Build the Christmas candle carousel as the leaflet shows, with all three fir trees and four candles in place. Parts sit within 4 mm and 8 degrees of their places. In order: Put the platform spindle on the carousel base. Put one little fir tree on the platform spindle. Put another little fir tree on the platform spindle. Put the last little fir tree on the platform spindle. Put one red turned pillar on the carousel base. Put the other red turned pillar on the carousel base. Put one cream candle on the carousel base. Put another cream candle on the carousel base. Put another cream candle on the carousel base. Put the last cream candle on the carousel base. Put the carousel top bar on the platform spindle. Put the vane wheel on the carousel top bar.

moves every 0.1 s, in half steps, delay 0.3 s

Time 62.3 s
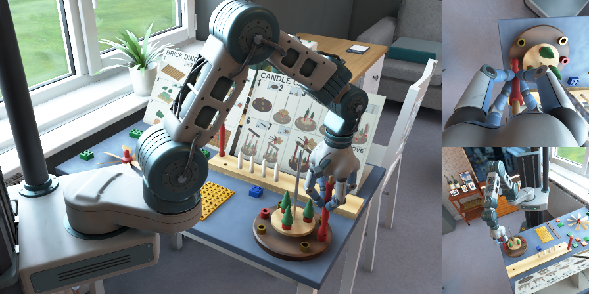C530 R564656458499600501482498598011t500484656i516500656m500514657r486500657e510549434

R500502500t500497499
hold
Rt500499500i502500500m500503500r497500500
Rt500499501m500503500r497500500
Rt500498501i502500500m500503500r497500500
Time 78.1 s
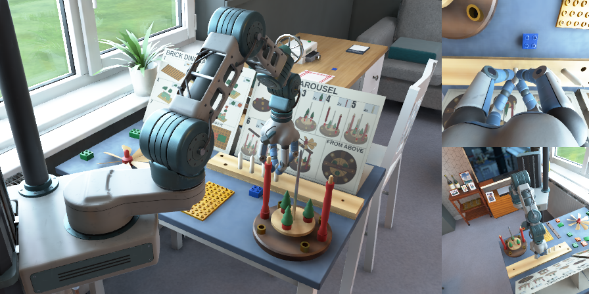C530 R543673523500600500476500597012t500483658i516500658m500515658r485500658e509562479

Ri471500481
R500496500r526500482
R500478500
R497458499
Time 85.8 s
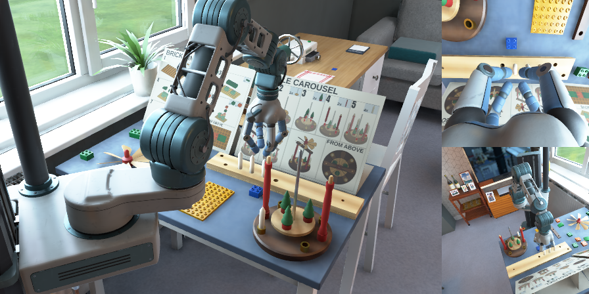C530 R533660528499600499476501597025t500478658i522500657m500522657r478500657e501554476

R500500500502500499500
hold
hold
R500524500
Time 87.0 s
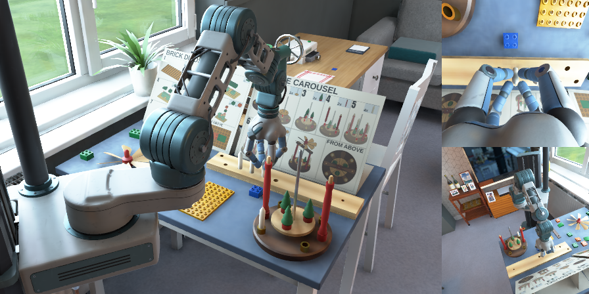C530 R534673529500600500476500597018t500482658i519500657m500519657r481500657e505561482

Rt500501500i495500500m500498500r505500500
Ri500500499m500501500r505500500
Rt500507496i491500495m500491495r508500495
Rt500518490i476500485m500475485r523500485
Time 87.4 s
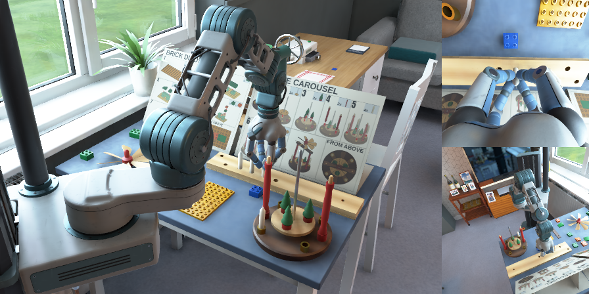C530 R534673529500600500476500597011t500486658i515500658m500516658r485500658e505561482

Rt500521487i470500480m500470480r528500480
Rm500471482
hold
R500496500t500519489r526500482
R500478500
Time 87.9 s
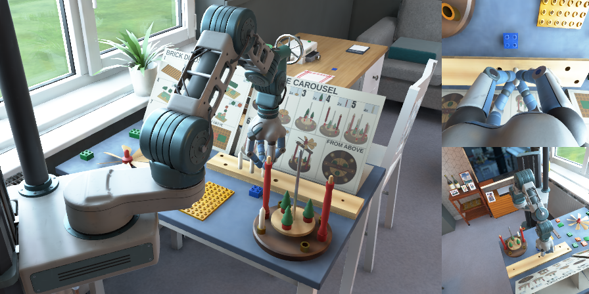C530 R534673529500600500476500597007t500488657i514500657m500515657r487500657e505561482

R501458496
R507446483500502500500
R514442464500504500500
R524438442500506500500t500520488i470500480m500470480r528500481
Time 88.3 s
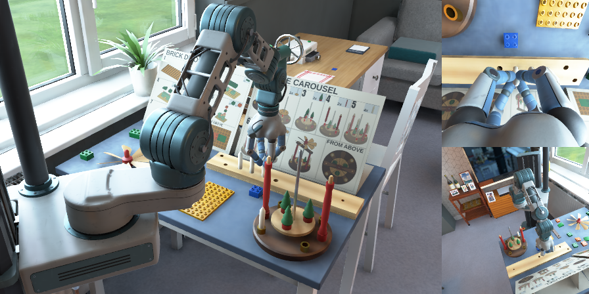C530 R534670529500600500476500597007t500488657i514500657m500515657r487500656e505560482

R529434426500506500500
R533434418498508501500t500523486i467500476m500467476r532500477
R534438416498510501500t500525483i463500472m500463472r535500473
R536438417498512501500t500526482i462500470m500462470r536500471
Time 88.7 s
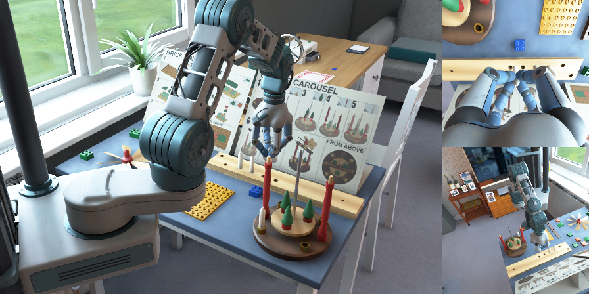C530 R538657520500600501480500598007t500488657i514500657m500515657r487500656e503553472

R539436418501514502500
R540436420501518502500
R540436420498520501500
R542436421498522501500
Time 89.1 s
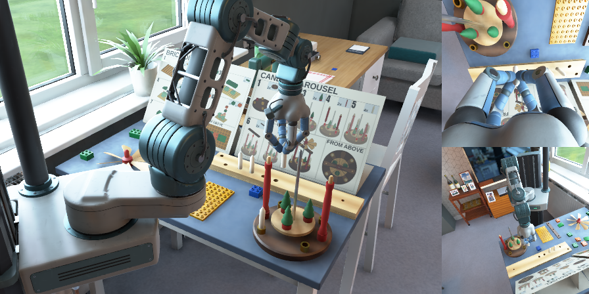C530 R545643502500600500487500599007t500489657i514500657m500514657r488500656e501547456

R542438421498526501500
R535450413498526501500
R525464408500526500500
R509490405500522500500
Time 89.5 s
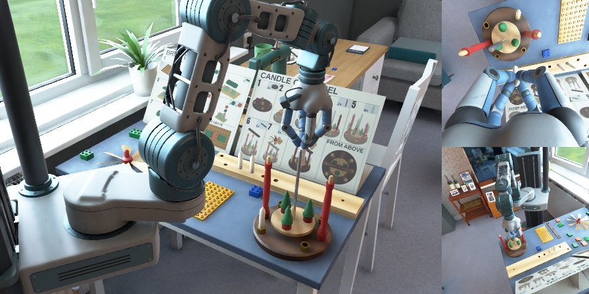C530 R554629485500600501503499600007t500489657i514500657m500514657r488500656e498544444

R492516408498518501500t500521487i468500477m501468477r530500478
R480546418498512501500t500518489i472500481m501472481r526500482
R476570430500510500500t500519488i470500479m501470479r528500480
R479588446m501470479e504504473
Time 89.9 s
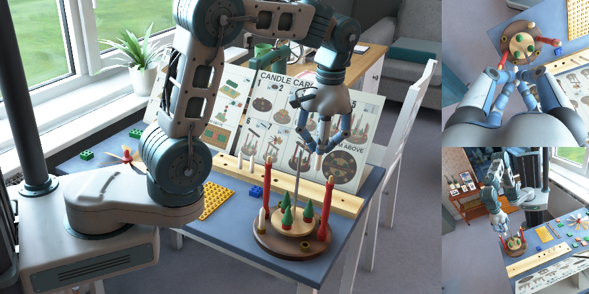C530 R558624465500600501521499598007t500489657i514500657m500514657r488500656e496542434

R484600463500504500500t500522486i466500476m501466476r532500477e521508487
R491604478t500524484i463500472m501463472r535500473e537514503
R494602487499502498500t500525483i462500470m501462470r536500471e544518511
R496582493m501462470
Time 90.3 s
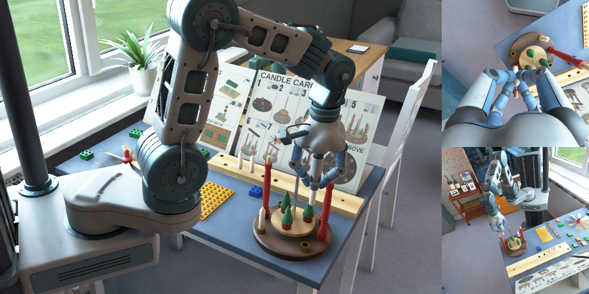C530 R553640451500600501527500596007t500488657i514500657m500515657r487500656e494542427

R499558496m501462470
R500532500500500500500
R500516500
Rt500523485i464500473m501464473r533500474
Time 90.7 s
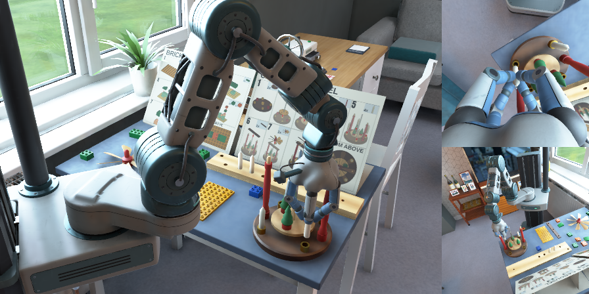C530 R552660448500600500528500596007t500489657i514500657m500514657r488500656e502545428

R500502500t500518490i471500481m501471481r527500482
Rm501472481r526501482
Rm501471481
Rm502471481
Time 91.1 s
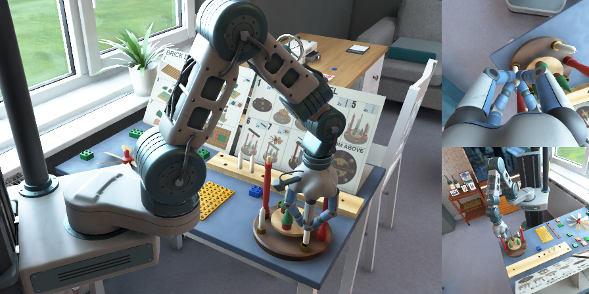C530 R552663448500600500528500596007t500488657i514500657m500515657r488500656e505547430

Rm502471481
Rm502471481
R498504501504500499500m502471481
R497506499506500498500m502471481
R497508499506500498500m502471481
R497510499m502471481
R500512500m502471481
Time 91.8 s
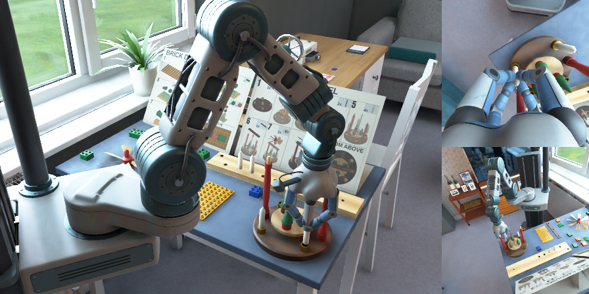C530 R552664448501600502528498596007t500488657i514500657m500515657r487500656e505547429

R500512500m502471481
R500510500t501518489m502471481
R500510500t501518489m502471481
R500510500t501518489m502471481
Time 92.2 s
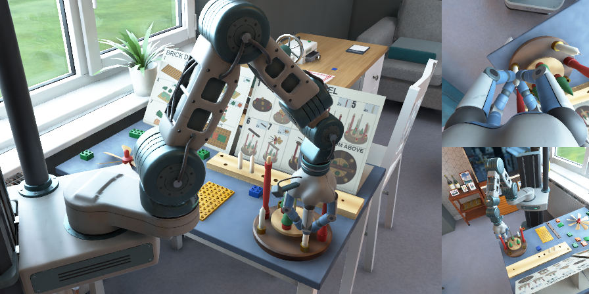C530 R552666448501600504528496596007t500488657i514500657m500515657r487500656e506547429

R500510500m502471481
R500508500m502471481r526501482
Rt500514492i478501486m502478486r521501487
Rt500505498i492500496m501492496r507500496
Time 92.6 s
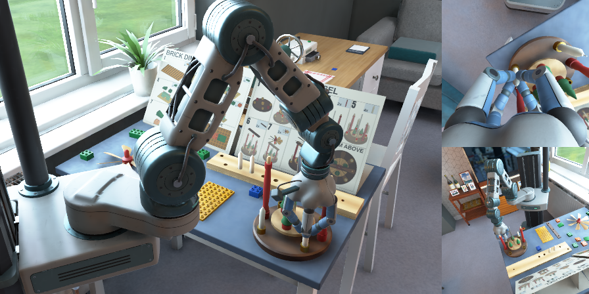C530 R552668448501600504528496596007t500488657i514500657m500515657r487500656e508548429

Rt500499500i501500500m500501500r499500500
Rt500497500i503500500m500503500r497500500
Rt500495500i505500500m500504500r496500500
hold
Rt500496500i502500500
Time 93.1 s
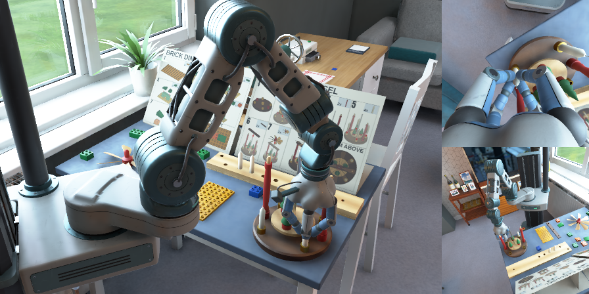C530 R552669448501600504528496596011t500487657i516500657m500516657r486500657e508548429

Rm500501500r498500500
Rt500498500
Ri501500500r498500500
hold
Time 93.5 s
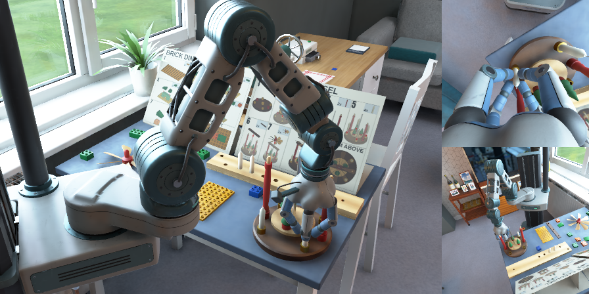C530 R552669448501600504528496596019t500482657i519500657m500520657r482500657e508548429

hold
R500466500t500497500i503500500m500503500r497500500
R500430500
R498406501
R497396503498498501500
R492390507499496503500
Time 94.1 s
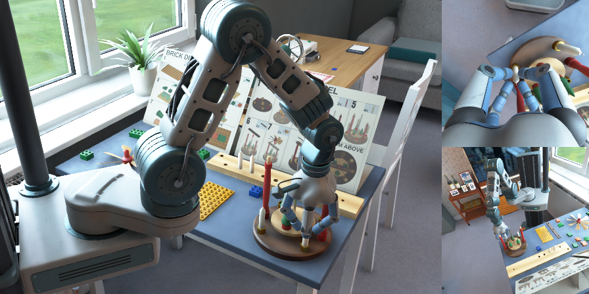C530 R552664448501600504528496596023t500479657i521500657m500521657r479500657e506547429

R484390509499492503500
R471400515499486503500
R459414524499482503500
R449436537498474501500
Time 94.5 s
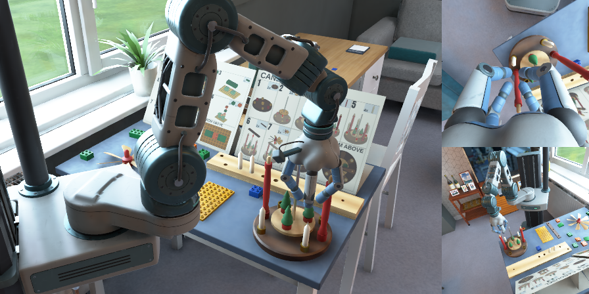C530 R551642449501600503526496596026t500477657i523500657m500523657r478500657e493542424

R442458554498468501500
R445480576497466503500
R455496594497468503500
R466510605498472501500
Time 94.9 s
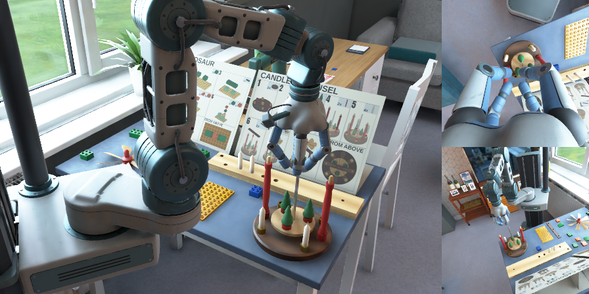C530 R541625455501600503511497599026t500477657i523500657m500523657r478500657e481540422

R475520607498476501500
R479530605498480501500
R485540604500484500500
R486546601502490499500
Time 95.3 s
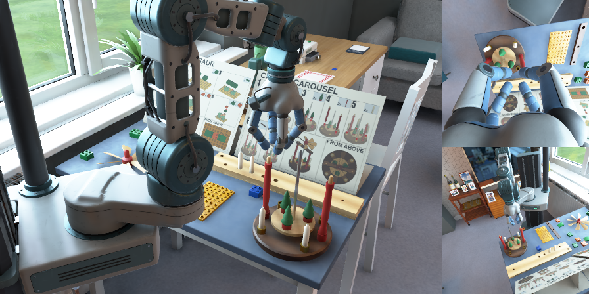C530 R532625475500600500488500599026t500477657i523500657m500523657r478500657e480540427

R487550599502494499500
R489554596502496499500
R491558595
R492560593
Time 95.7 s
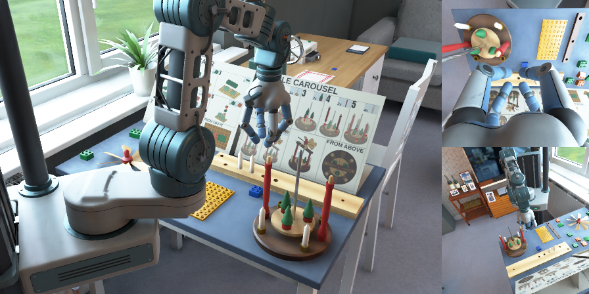C530 R529634498500600499478501598026t500477657i523500657m500523657r478500657e487541443

R493562590502500499500
R493566588
R495566582e521544577
R496556560
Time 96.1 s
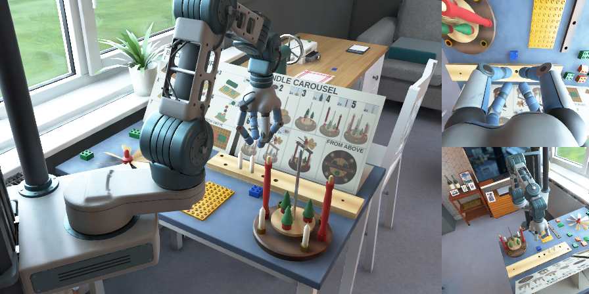C530 R527647518500600499477501597026t500477657i523500657m500523657r478500657e493545462

R499544536
R501526516
hold
R500502500
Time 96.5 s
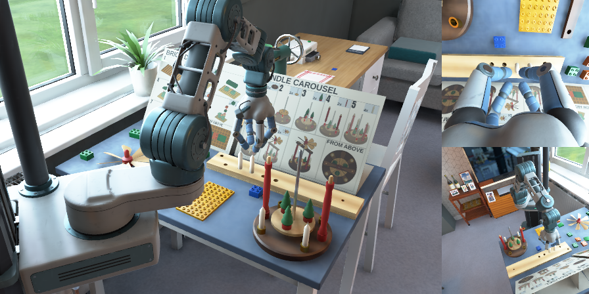C530 R525660533500600499477501597026t500477657i523500657m500523657r478500657e497554480

R499500498
hold
hold
R499524498
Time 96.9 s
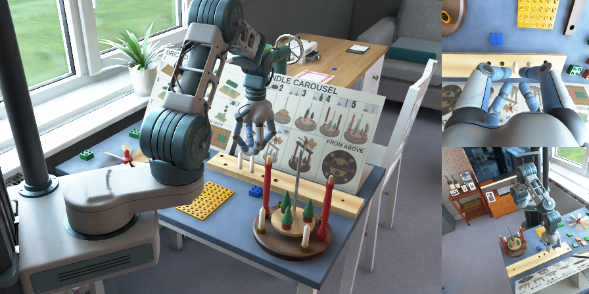C530 R525662535500600500477500597026t500477657i523500657m500523657r478500657e498556482

R499548498
R500552500
R500540500t500505500i496500500m500496500r504500500
R500524500
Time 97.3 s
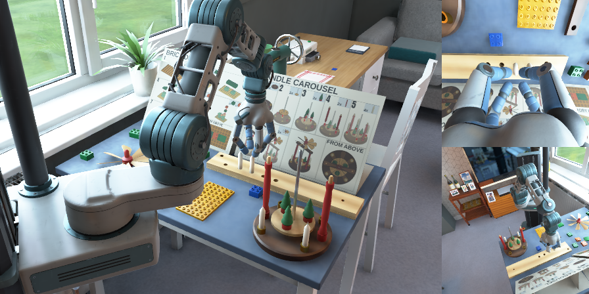C530 R525665534500600500477500597026t500477657i523500657m500523657r478500657e498556483

R500510500t500505500i496500500m500496500
Rt500505500i496500500m500496500r504500500
Rt500505500i496500500m500496500
R500500500t500505500i496500500m500496500r504500500
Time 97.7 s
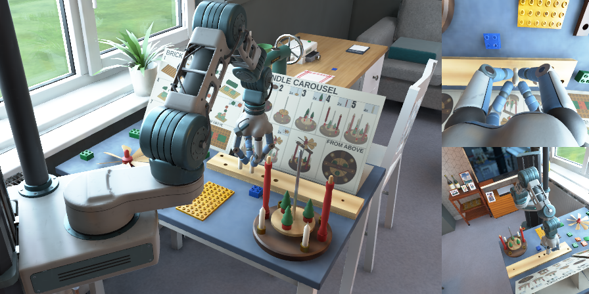C530 R525673534500600500477500597019t500482657i520500657m500520657r481500657e500560486

Rt500505500i495500500m500496500r504500500
Rt500499500i495500500m500501500
Rt500505497i493500496m500493496r506500497
Rt500516490i478500486m500477486r521500487
Rt500525484i467500475m500465475r533500476
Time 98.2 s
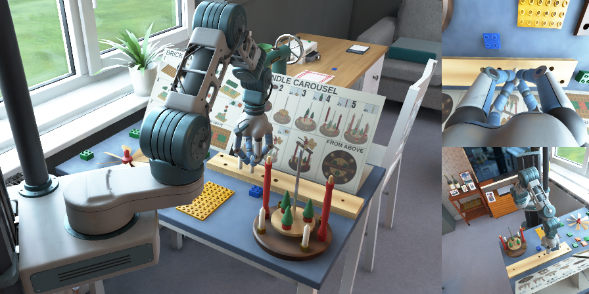C530 R525673534500600500477500597010t500487658i515500658m500517658r485500657e500560486

Rt500523485
Ri467500476m500466476
R500496500t500523485i467500475m500465475r533500476
R500478500i466500474m500464474r534500475
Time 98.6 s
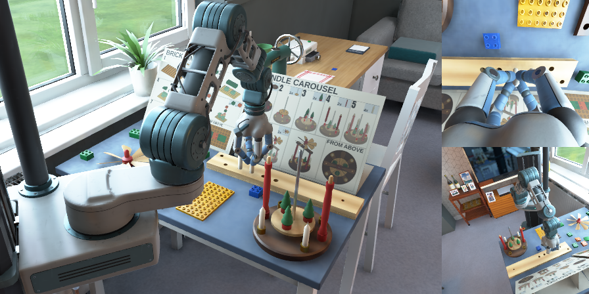C530 R525673534500600500477500597007t500489656i513500656m500515657r487500656e500560486

R501458497t500524484i465500473m500463473r534500474
R510448484500506500500m500463472r535500473
R521450466500514500500i464500472m500462472
R536456440498526501500t500525483i464500471m500462471r536500472
R546462420498536501500
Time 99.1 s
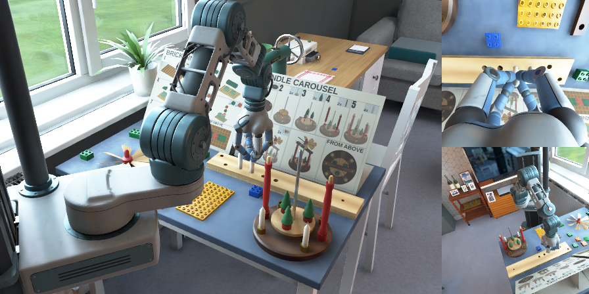C530 R525669534500600500477500597007t500489656i513500656m500515657r487500656e499558484

R550472408500538500500
R552480406500538500500
R549490404500540500500
R543498404500540500500
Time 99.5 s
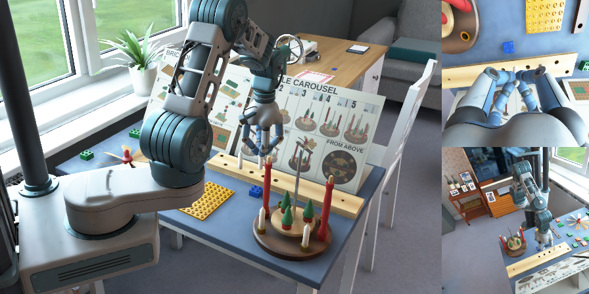C530 R532659523500600500495500600007t500489656i513500656m500515656r487500656e500552473

R526506410498538501500
R508514420498534501500
R499526446500524500500
R496532468500514500500
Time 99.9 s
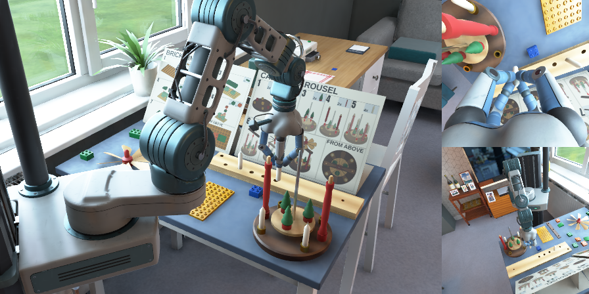C530 R542656502500600500524499597007t500489656i513500656m500515656r487500656e502548460

R498524486498506501500
R499514496
R500506500
R500502500500500500500
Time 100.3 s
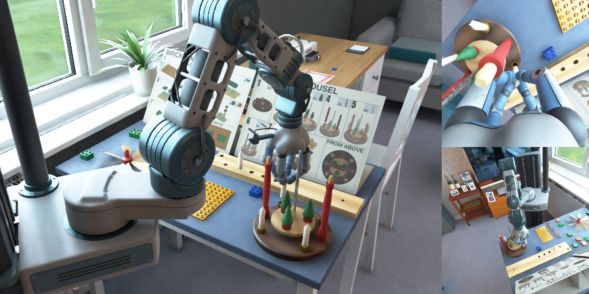C530 R543661489500600500542500591007t500489656i513500656m500515656r487500656e503548454

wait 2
R499502503
R499506504502500499500
R499508504
R500510500
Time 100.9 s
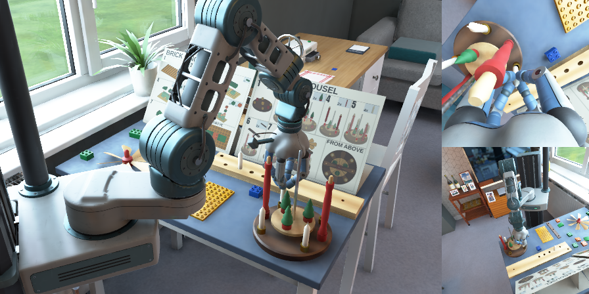C530 R543663489500600500542500591007t500489656i513500656m500515656r487500656e504548455

R500510500
R499510498
R499510498
R499510498t500524484i463501471r536501471
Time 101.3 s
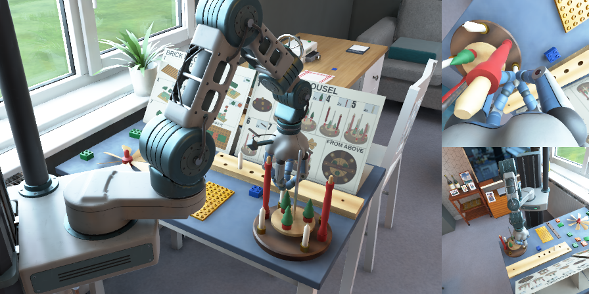C530 R543665490500600500543500591007t500489656i513500656m500515656r487500656e505549455

R499510498
R499512498
R500510500
R500506500
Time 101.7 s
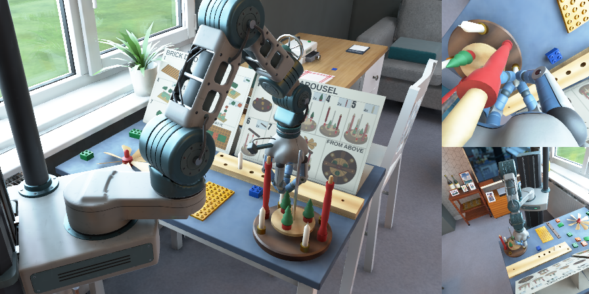C530 R543667489500600500542500591007t500489656i513500656m500515656r487500656e506549456

Rt500513493i480500488m500479488r520500488
Rt500500501i499500500m500499500r500500501
Rt500498500i502500500m500502500r498500500
Rt500496500i504500500m500504500r496500500
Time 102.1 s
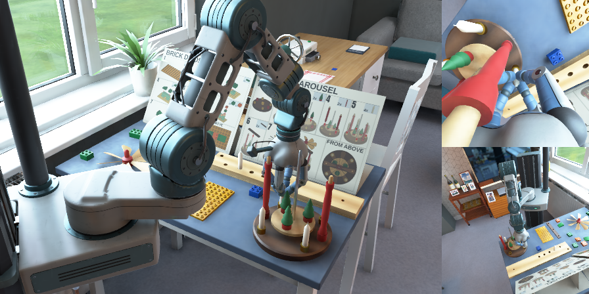C530 R543669489500600500542500591007t500489656i513500656m500515656r487500656e507550457

Rt500497499i503500499m500503499r497500499
hold
Rt500497500i502500500m500500499r499500500
Rt500497501m500500501r499500501
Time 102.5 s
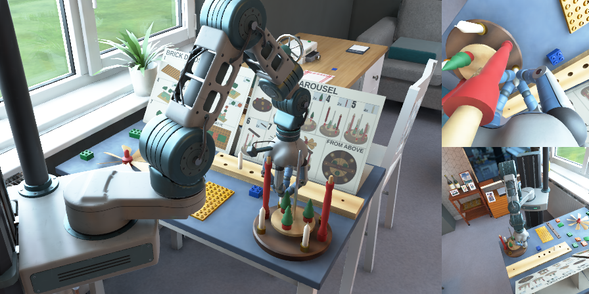C530 R543669489500600500543500591012t500486657i516500657m500518657r484500657e507550457

Rt500497501i502500501r498500501
Rm500501501
hold
Rt500499500
hold
R500486500t500497500i503500500m500503500r497500500
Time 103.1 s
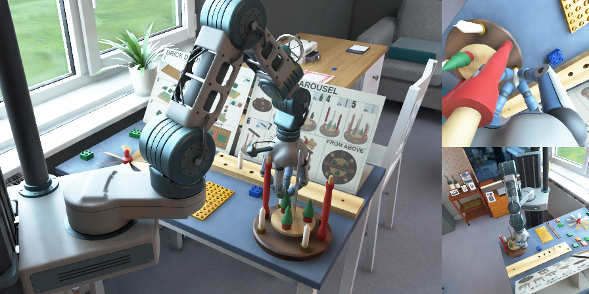C530 R543669489500600500543500591020t500481657i519500657m500520657r481500657e507550457

R500462500
R500446506500496500500m500502500
R504448518500492500500
R505458534500486500500
R500468552500480500500
